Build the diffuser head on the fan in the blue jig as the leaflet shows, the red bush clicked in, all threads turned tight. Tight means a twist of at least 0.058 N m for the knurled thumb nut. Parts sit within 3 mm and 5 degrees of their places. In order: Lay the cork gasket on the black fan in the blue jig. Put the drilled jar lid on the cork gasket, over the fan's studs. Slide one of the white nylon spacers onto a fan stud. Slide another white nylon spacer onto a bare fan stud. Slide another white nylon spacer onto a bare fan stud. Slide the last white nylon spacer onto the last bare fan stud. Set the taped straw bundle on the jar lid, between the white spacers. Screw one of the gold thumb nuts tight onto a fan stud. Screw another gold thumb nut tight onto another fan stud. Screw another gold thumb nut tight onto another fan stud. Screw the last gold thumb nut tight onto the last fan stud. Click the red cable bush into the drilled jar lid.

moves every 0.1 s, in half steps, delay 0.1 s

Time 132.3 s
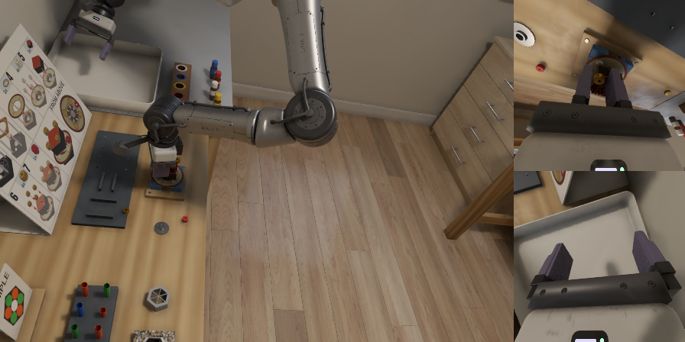C545 R413685519476568431403480515094e476624608 L484698426500600500474500597021e558622408

hold
L500500500500500500500
hold
hold
L500500500500450500500
L500500500500400500500
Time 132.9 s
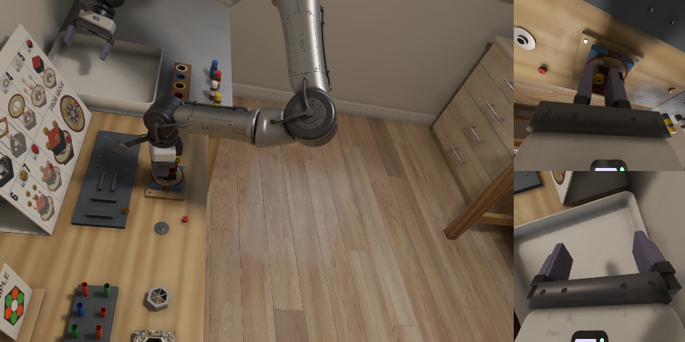C545 R413685519476568431403481515094e476624608 L484698426500600500464500593021e559623409

L501500501500376500500
L500500500500374500500
L500500500500374500500
L500500500500374500500
L499500501500374500500
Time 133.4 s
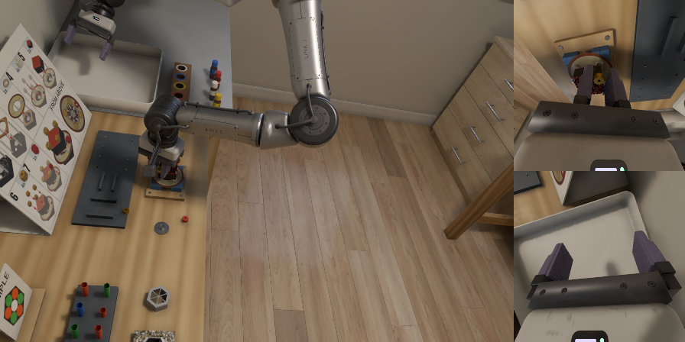C545 R413685519476568431403481515094e476624607 L485698426500600500400500509021e563632417

L499500501500374500500
L500500500500374500500
L500500500500374500500
L500500500500374500500
L500502500499374499500
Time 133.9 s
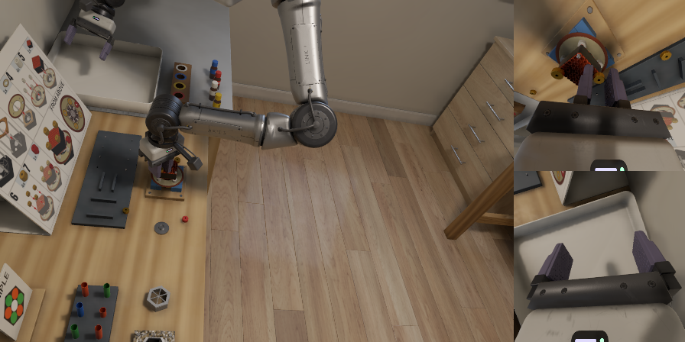C545 R413685519476568431403481515094e476624607 L484698426499600501448500415021e566641427

L500500500499374499500
L499500501500374500500
L500500500500372500500
L500502500500374500500
L500500500500374500500
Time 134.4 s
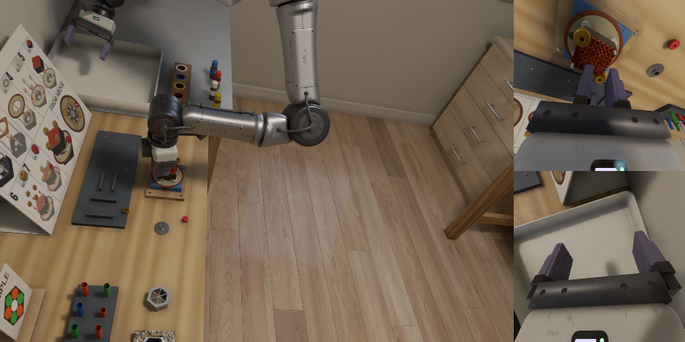C545 R413685519476568431403481515094e476624607 L484698426500600500554500416021e565651440

L500500500500374500500
L500500500499374499500
L500500500499374499500
L499500501500376500500
L500500500500376500500
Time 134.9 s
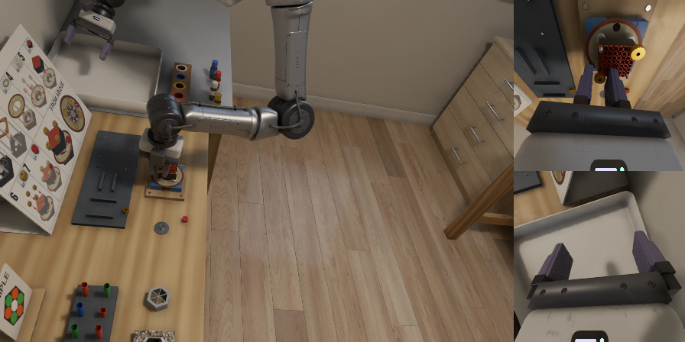C545 R413685519476568431403480515094e476624607 L484698426500600500599500512021e558661459

L500502500500374500500e454530580
L500500500499374499500
L500500500499374499500
L499500501499376499496e431516581
L499500501500374500500
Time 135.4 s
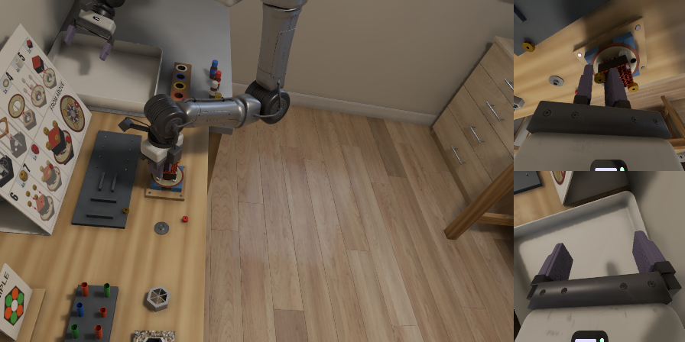C545 R413685519475568431403480515094e476624607 L485698426500600500532500595021e543667480

L499500499500384500496
L497500500499424499496e450500544
L497500500499478499500
L500500500497546500496
L499500499499596501500
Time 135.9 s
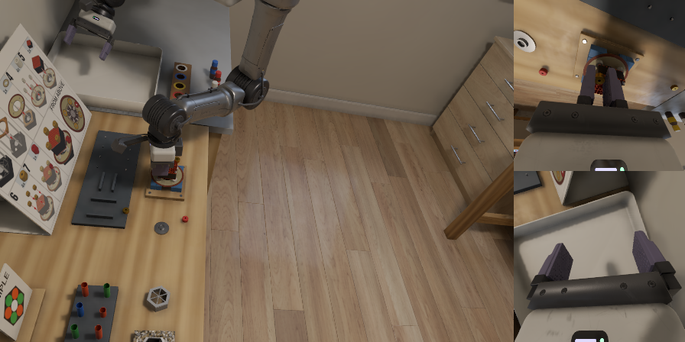C545 R413685519476568431403481515094e476624607 L484698426500600500489500599015e535668488

L499500499500622500496e580494421
L499500499500626500505
L500500500500626500500
L500500500501626501500
L499498499501626501500e556470409
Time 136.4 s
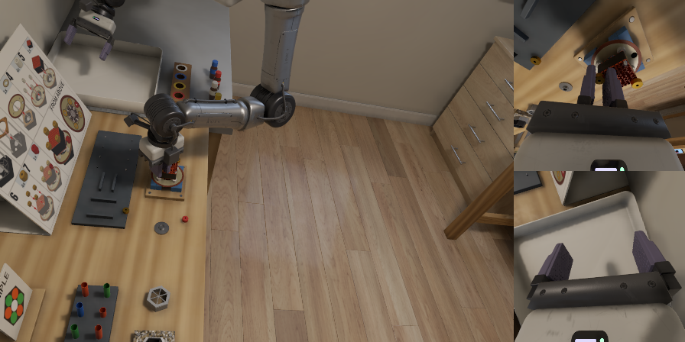C545 R413685519476568431403481515094e476624608 L484699426500600500584500554015e553664468

L499498499500626500500
L500498497500626500500
L499498499500626500500
L499498499500626500500
L499498499500626500500
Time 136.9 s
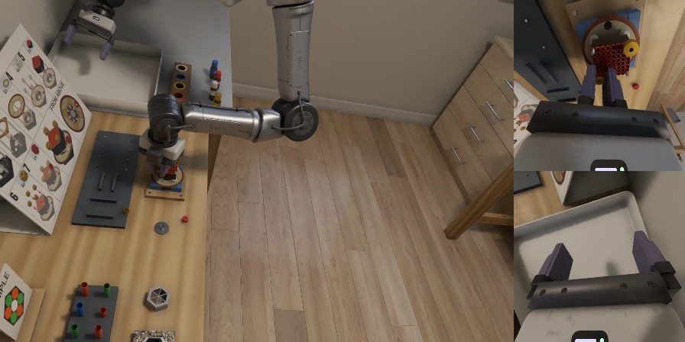C545 R413685519476568431403481515094e476624608 L485698426500600499586500449015e563655447

L499500499501626501500
L499500499501626501500
L500500500500626500500
L500498500500628500500
L500498500500628500500
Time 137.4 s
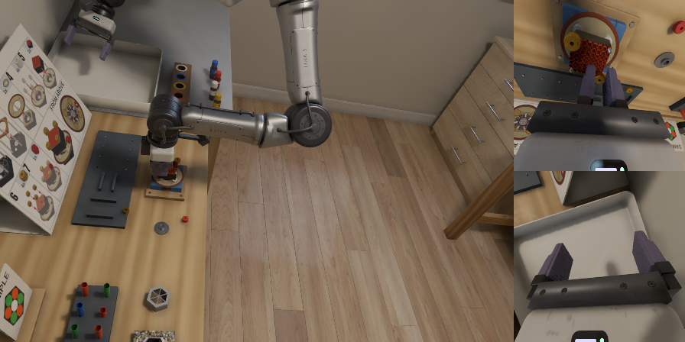C545 R413685519476568431403481515094e476624608 L484699426500600500491500400015e566644432

L499500499500626500500
L500500500500624500500
L500500500500626500500
L500498497500628500500
L499498499500628500500
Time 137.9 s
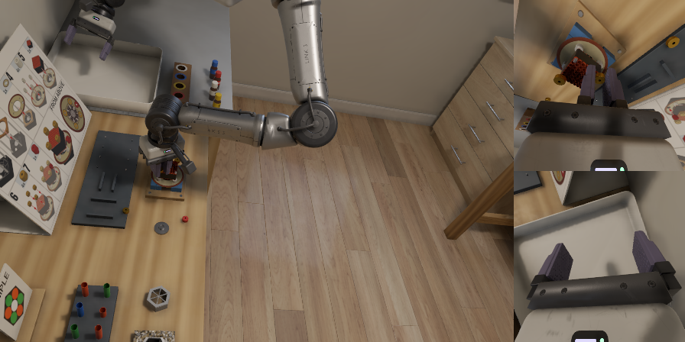C545 R413685519476568431403481515094e476624608 L485699426500600500407500464015e564635420

L499498499500626500500
L499498499501626501500
L499500499501626501500
L500500500500626500510
L499500501500628500506
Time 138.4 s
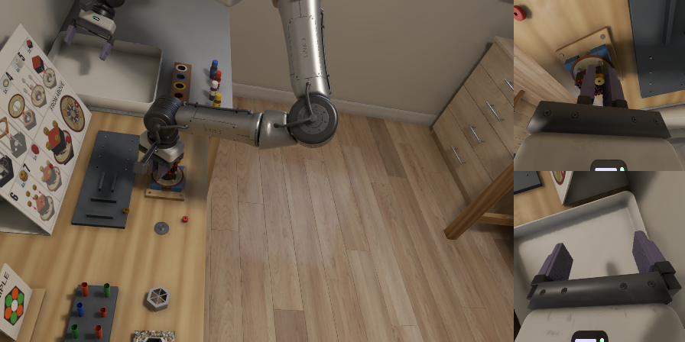C545 R413685519476568431403481515094e476624608 L484699426500600500426500568016e561626412

L500500500500620500500
L500498500500578500500
hold
hold
hold
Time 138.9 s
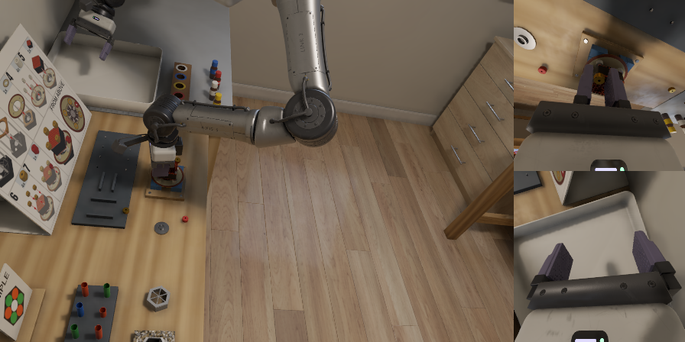C545 R413685519476568431403481515094e476624608 L484698426500600500474500597021e558622408

hold
hold
L500468506500492500500
L500438517500476500503
L503432541500442500500
L503450566500408500504
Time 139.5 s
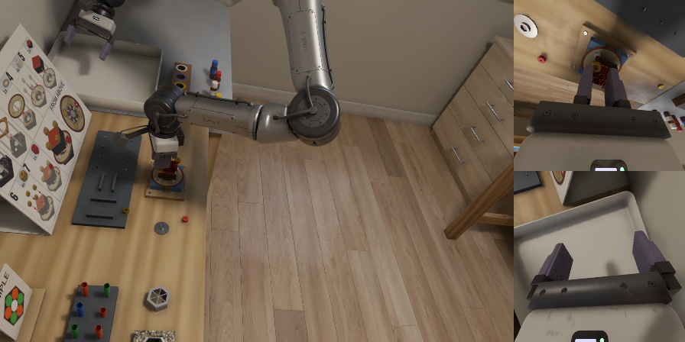C545 R413685519476568431403481515094e476624608 L485689429500600500457500590021e560621408

L504474583500386500500
L502492585500380500507
L504502583500378500500
L505504585500378500500
L504504586500378500500
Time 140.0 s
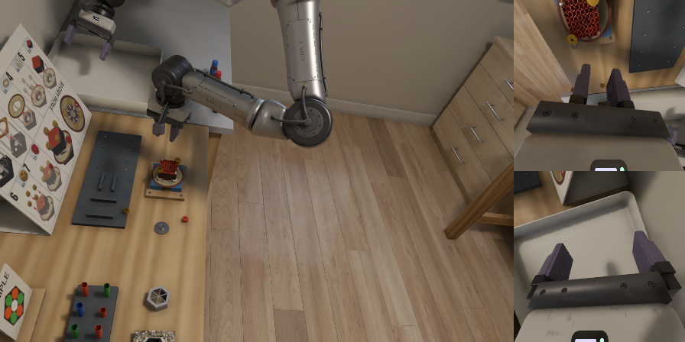C545 R413685519476568431403481515094e476624607 L485686450500600500400500508028e561636420

L502504585500380500504
L502504585500380500500
L505508585500380500500
L505522585500380500500
L504538581500390500500
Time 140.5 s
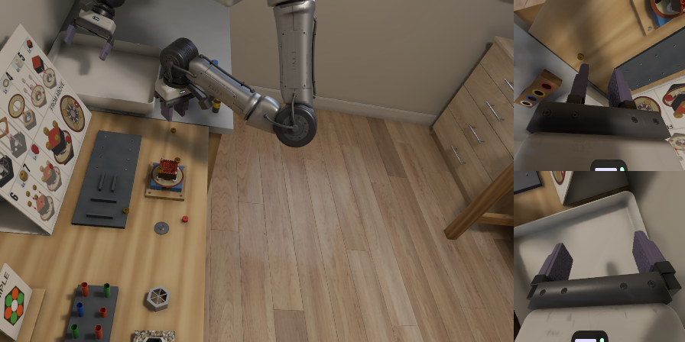C545 R413685519476568431403481515094e476624607 L486688472500600500445500417032e562654445

L503564561500424500500
L501582537500460500500
L502576516
L500554508
L500528503
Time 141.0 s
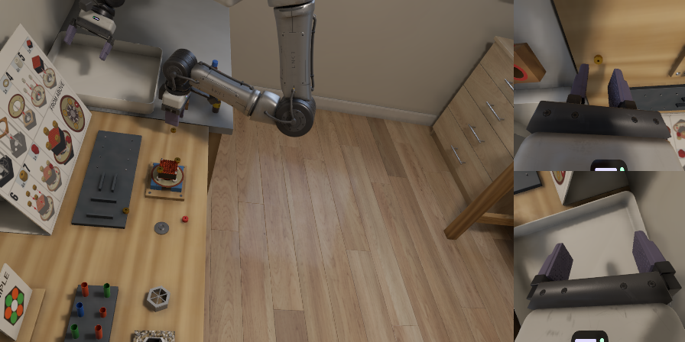C545 R413685519476568431403481515094e476624607 L486705482500600500478500402032e565659460

hold
L500500500
hold
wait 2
L501514499499498501495
L503528500
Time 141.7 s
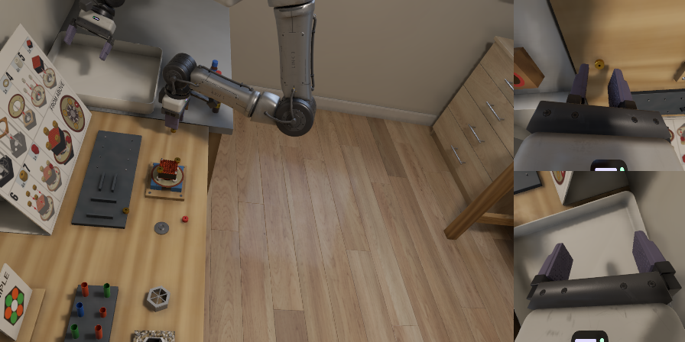C545 R413685519476568431403481515094e476624608 L486707482500600500479500402032e565659460

L503534500
L501528499
L500524500
L501518501
L500510500
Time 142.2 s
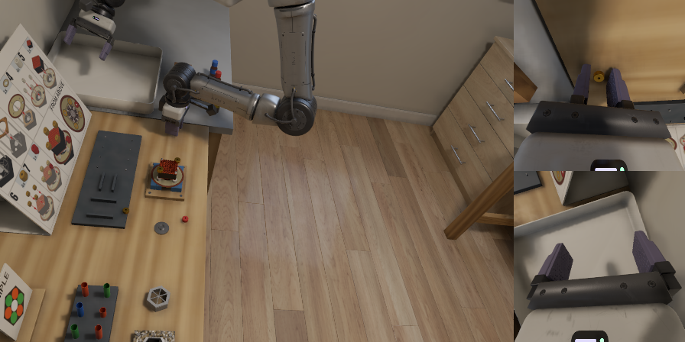C545 R413685519476568431403481515094e476624608 L487714482499600500479500402027e566659461

hold
L500500500500500500497
L500500500500500500496
hold
hold
hold
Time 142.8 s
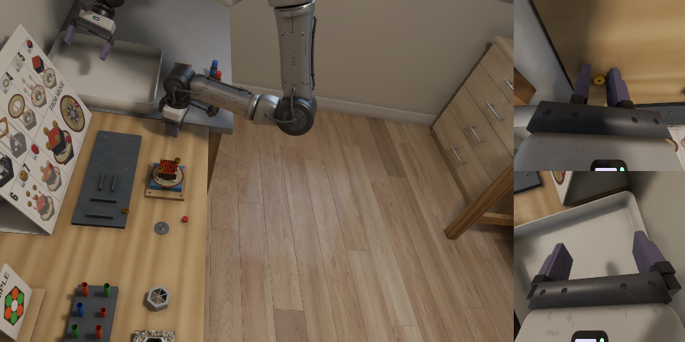C545 R413685519476568431403481515094e476624608 L487714482499600500479500402025e566659461

L500500500500500500496
hold
L500500500500500500496
hold
L500500500500500500496
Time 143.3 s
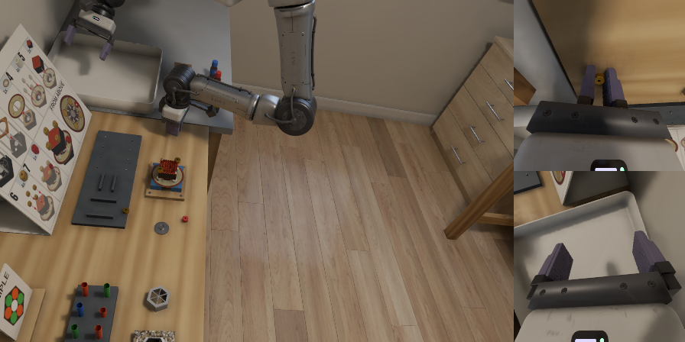C545 R413685519476568431403481515094e476624608 L487714482499600500479500402015e566659461

hold
L500500500500500500496
hold
L500500500500500500505
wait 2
L500466500
L500432500500498500500
L500408494500490500500
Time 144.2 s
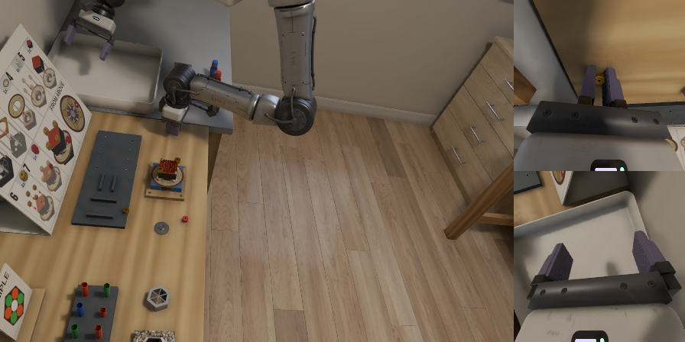C545 R413685519476568431403481515094e476624608 L487710482499600500479500402014e566659461

L501410487500476500500
L503428467500440500500
L507454449501404499500
L510478437501382499500
L508494436499376499500
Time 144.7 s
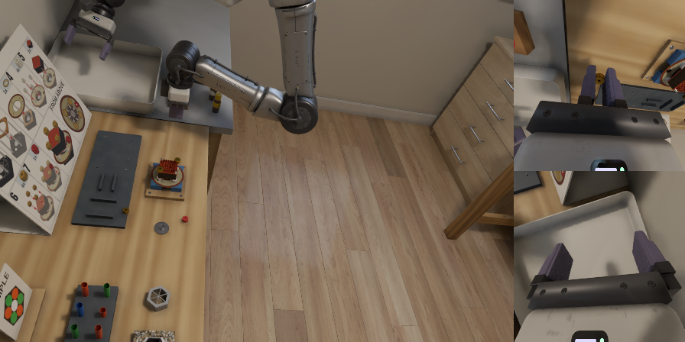C545 R413685519476568431403481515094e476624608 L488692474500600501529501404014e569660468

L508502436499376499500
L508504436499376499500
L508504433499376499500
L508502433499376499500
L507502435497376500500e451514566
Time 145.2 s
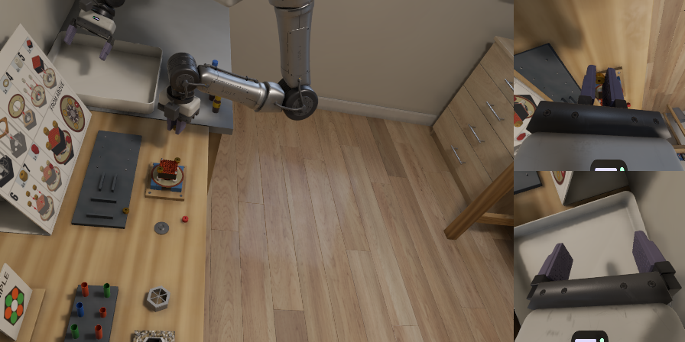C545 R413685519476568431403481515094e476624608 L490693458500600500598500481014e564663487

L508504436497376500500e438514563
L507504435499378499500e424514557
L507502435500378500500e411512551
L507502435500376500500e402508539
L508502436499376499500e396504531
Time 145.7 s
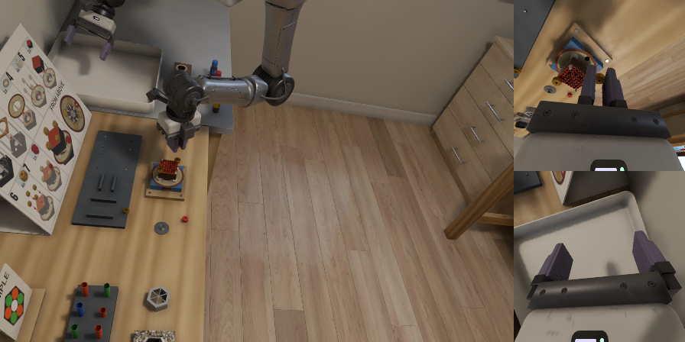C545 R413685519475568431403480515094e476624607 L492693441500600501562500579014e544666500

L507502438499384499500e396500517
L506502442499394499500e403498507
L504502455499414499500e431498495
L502500469499438499500e470500485
L502500483499468499500e497502486
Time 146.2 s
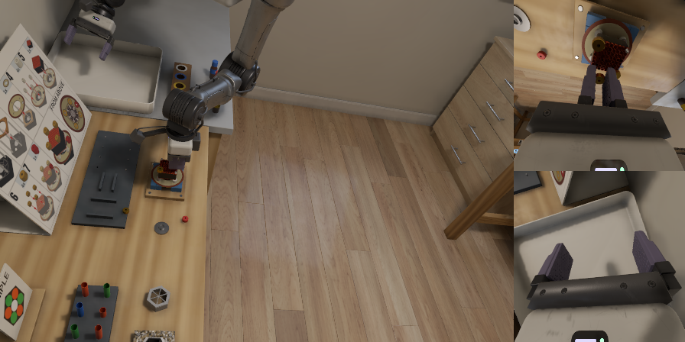C545 R413685519475568431403480515094e476624607 L494694428500600501476499597014e525666500

L501500493e503502491
hold
hold
L500510500
L500520500
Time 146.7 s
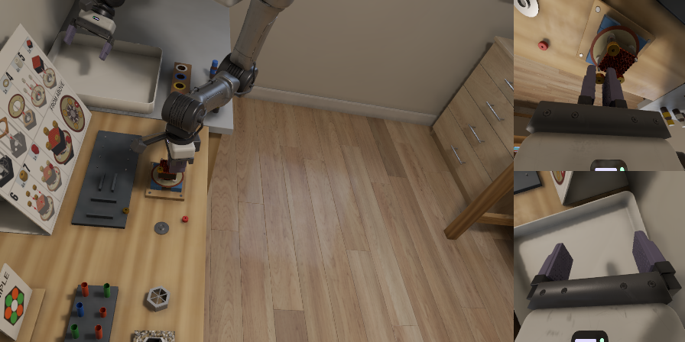C545 R413685519476568431403480515094e476624608 L494694426500600500467500595014e525666500

L500522500
L500514500499508501500
L500506500499548501500
L500502500500594500500e581508455
L500500500500620500500
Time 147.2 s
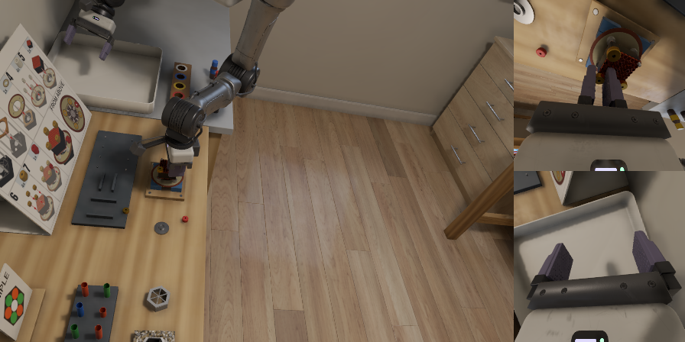C545 R413685519476568431403481515094e476624608 L494698426500600500489500599014e533667496

L500500500500626500500
L500500500501626501500e596492422
L499500499500626500500
L500500497500626500500
L499500499500626500500
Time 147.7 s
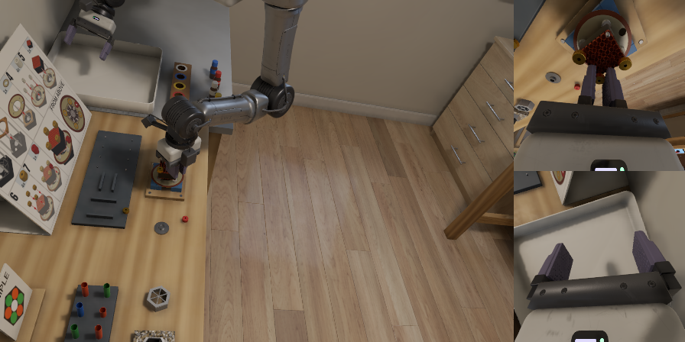C545 R414685519476568431403481515094e476624608 L494698426500600500584500554014e557665477

L499500499500626500500
L499500499500626500500
L499500499500624500500
L499500499500626500500
L499500499500626500500
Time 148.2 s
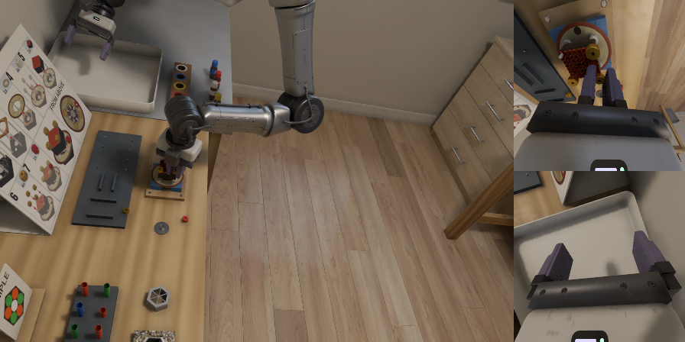C545 R414685519476568431403481515094e476624608 L495698426500600500586500448014e571656456

L497500497500626500500
L497500497500626500500
L497500497500626500500
L496500499499624501500
L496500499499626501500
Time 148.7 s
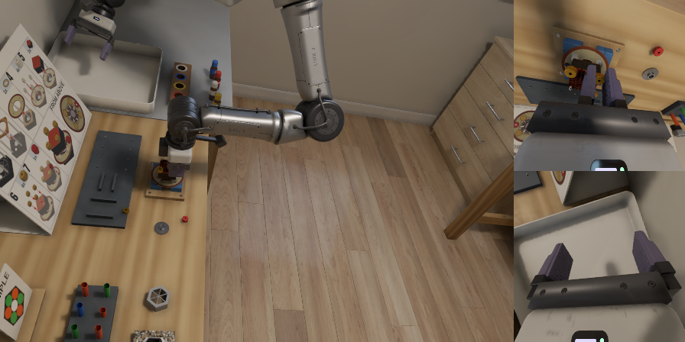C545 R414685519476568431403481515094e476624608 L495698426500600500491500400014e575645439

L497500500499626501500
L497500500500626500500
L497500500500626500500
L497500500500626500500
L497500500500626500500
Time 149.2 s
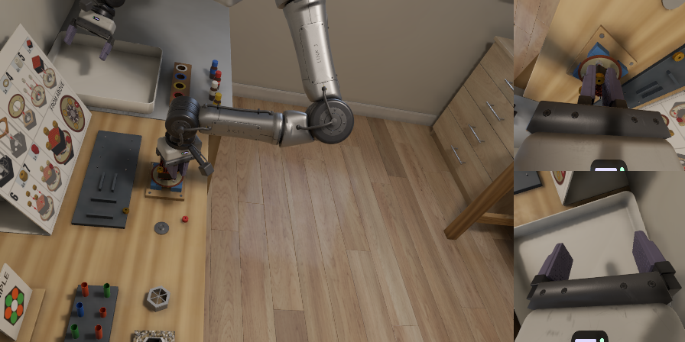C545 R414685519476568431403481515094e476624608 L495698426500600500406500465014e575635426

L497500500500626500500
L497500500500626500500
L499500501501626501510
L500500500501626501507
L500500500500618500500
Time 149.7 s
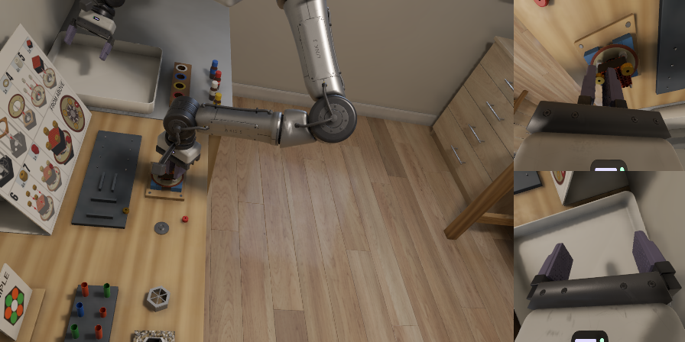C545 R413685519476568431403481515094e476624608 L494698426500600500427500569014e572627417

L500500500500576500500
L500500500500530500500
L500500500
hold
hold
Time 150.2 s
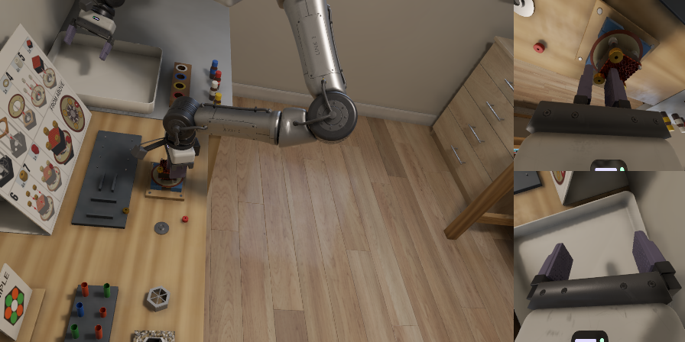C545 R413685519476568431403481515094e476624608 L494698426500600500464500593021e571625415

hold
L500500500500450500500
L500500500500402500500
L501502501500376500500
L500502500500374500500
L500500500500374500500e512536539
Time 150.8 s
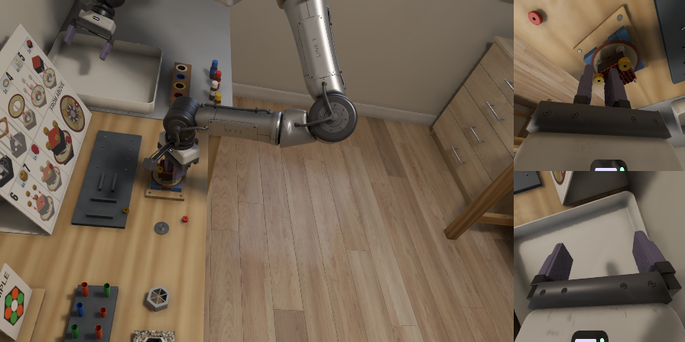C545 R413685519476568431403481515094e476624608 L494698426500600500414500552021e573630420

L500500500500374500500
L501500501500374500500
L500500500499374499500
L499500499499374499500
L499500501500374500500
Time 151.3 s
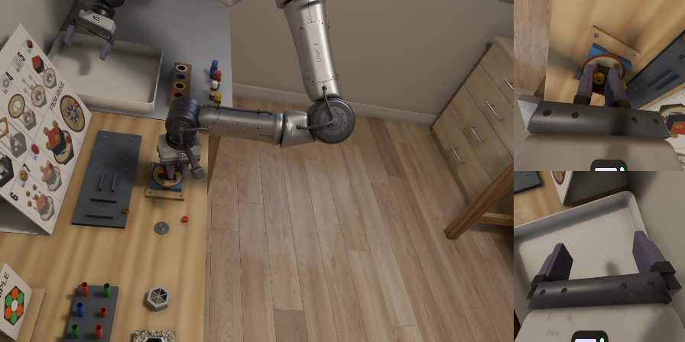C545 R413685519476568431403481515094e476624607 L494698426500600500416500446021e575639431

L500500500500374500500
L500500500500374500500
L500502500499374499500
L501502501499374499500
L500500500500374500500
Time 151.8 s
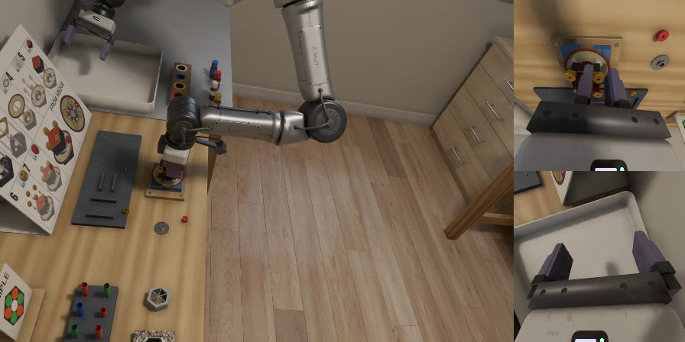C545 R413685519476568431403481515094e476624607 L494698426500600500512500401021e574648444

L500500500500374500500e481546573
L499500501500374500500
L499500501500374500500
L500500500499376499500
L500500500499376499500
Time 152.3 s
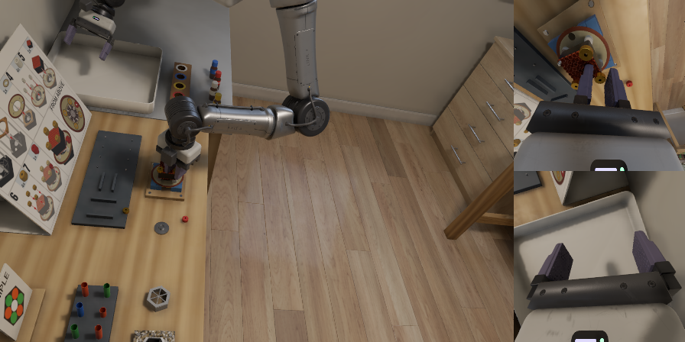C545 R413685519476568431403480515094e476624608 L494698426500600501595500468021e567659463

L499500501500376500500
L499500501500374500500
L500500500499374499500
L499500499499374499500
L499500499499374499500e414512576
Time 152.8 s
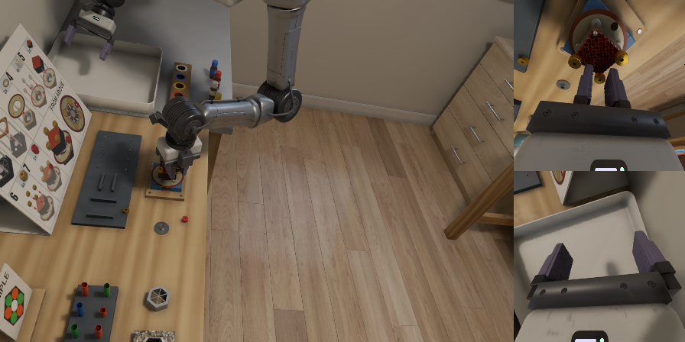C545 R413685519476568431403480515094e476624607 L495698426500600500571500571021e549667485

L497500500500376500496
L499500499499376499500
L497500500499384499496e407492558
L499500501499424499496
L501500499499478499496
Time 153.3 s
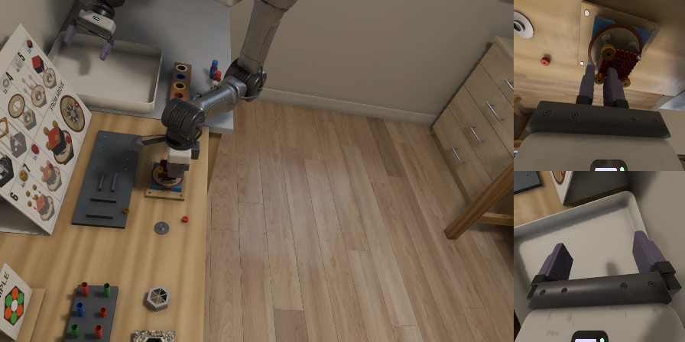C545 R413685519475568431403480515094e476624607 L494698426500600501472499596016e527666500

L500500497500546500496
L499498499499596501500e581510453
L501498499499622501496
L501500499500626500505
L499500499500628500500e593490420
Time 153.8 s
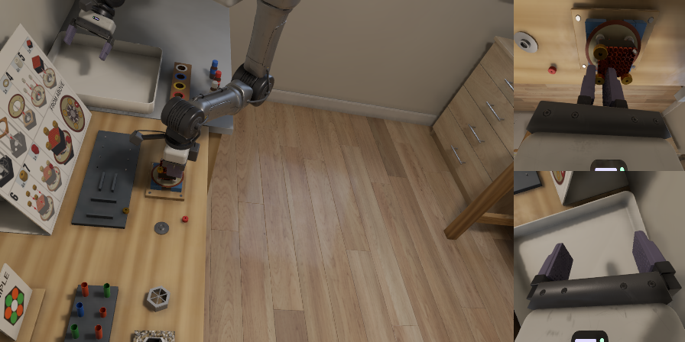C545 R413685519476568431403481515094e476624608 L495698426500600500532500595015e544667489

L499500499500628500500
L500500497501628501500
L500500497501626501500
L500500497500626500500
L499500499500626500500
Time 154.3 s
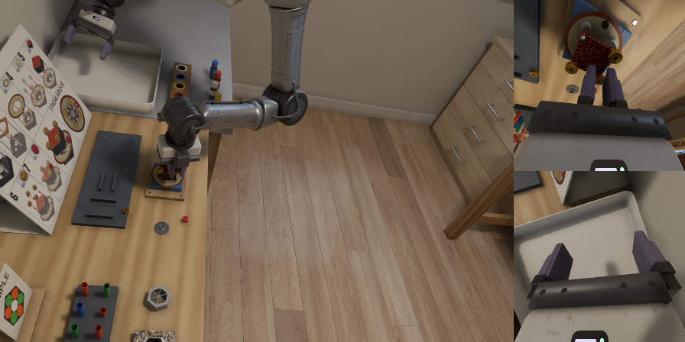C545 R413685519476568431403481515094e476624608 L495698426500600500599500513015e564662468

L499500499500628500500
L499500499501628501500
L499498499500628500500
L499498499500626500500
L499498499500626500500
